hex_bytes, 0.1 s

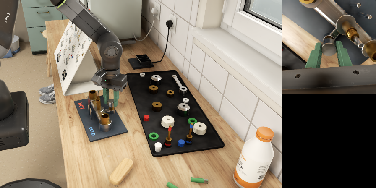R -89 609 838, 0 100 0, -93 0 37, 28. Base. Camera 670, 2 56 83, 100 -4 0

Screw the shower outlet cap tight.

8017FF8007EF7E9A8CFFF800800800
